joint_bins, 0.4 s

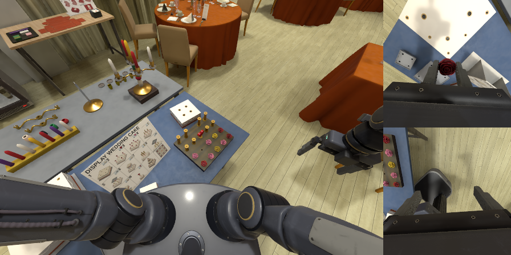R joints 13 -22 -22 114 -25 75 4, 198 -436 381, 0 0 -100, -57 -82 0, 110. L joints 43 1 -42 103 -1 56 0, 89 580 297, 0 0 -100, 100 -9 0, 34. Torso joints 580. Base. Head -1 56. Camera 41 -1 830, 56 -1 -83, -3 -100 0

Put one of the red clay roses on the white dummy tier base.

128 128 128 128 128 128 128 255 131 138 127 143 137 106 121 67 128 128 128 128 128 128
